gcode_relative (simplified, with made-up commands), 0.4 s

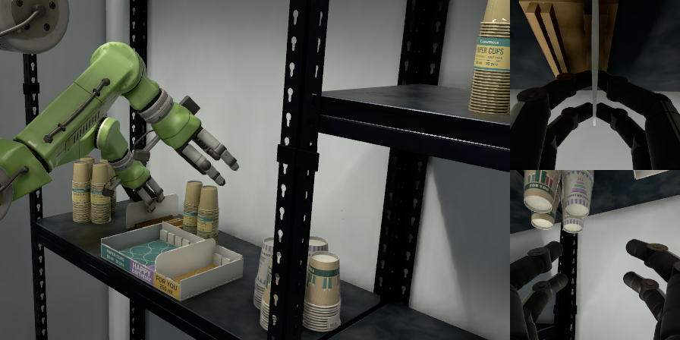R 433 -256 953, 66 -28 -69, 39 92 0, 60, tips 18 -38 147, 18 38 147, -18 38 147, -18 -38 147. L 639 157 737, 59 -5 -81, 8 100 0, 0, tips 18 6 146, 18 -7 146, -18 -6 146, -18 6 146. Base. Camera -327 -954 1215, 76 60 -25, 63 -77 5

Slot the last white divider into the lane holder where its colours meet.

T1 G91 G1 X0.0 Y0.0 Z0.0 A0.0 B0.0 C0.0 S60.5
T2 G91 G1 X-29.9 Y-30.9 Z30.7 A0.0 B0.0 C0.0 S0.6
